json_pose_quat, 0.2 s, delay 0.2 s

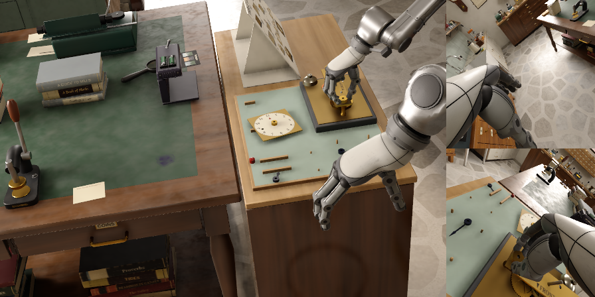R 479 -576 98, -2 0 -100, 100 8 -2, 17, tips 16 33 134, 25 67 135, 6 65 135, -11 47 60. L 634 236 435, 0 0 -100, -100 0 0, 104, tips 9 10 133, 25 -112 135, 6 -113 135, -11 -113 131. Base. Camera 829 1005 1172, 1 -80 -60, -99 9 -13
{"right": {"position": [0.479, -0.576, 0.098], "rotation": [0.006, -0.677, -0.736, 0.005], "gripper": 0.017, "thumb": [0.016, 0.033, 0.134], "index": [0.025, 0.067, 0.135], "middle": [0.006, 0.065, 0.135], "ring": [-0.011, 0.047, 0.060]}, "left": {"position": [0.634, 0.236, 0.435], "rotation": [0.001, 0.707, -0.707, -0.001], "gripper": 0.104, "thumb": [0.009, 0.010, 0.133], "index": [0.025, -0.112, 0.135], "middle": [0.006, -0.113, 0.135], "ring": [-0.011, -0.113, 0.131]}, "base": [0.000, 0.000, 0.000]}

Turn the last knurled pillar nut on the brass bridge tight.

{"right": {"position": [0.478, -0.576, 0.098], "rotation": [0.000, -0.903, -0.430, 0.000], "gripper": 0.002, "thumb": [0.015, 0.043, 0.131], "index": [0.025, 0.063, 0.133], "middle": [0.007, 0.062, 0.134], "ring": [-0.011, 0.046, 0.060]}, "left": {"position": [0.633, 0.237, 0.435]}}
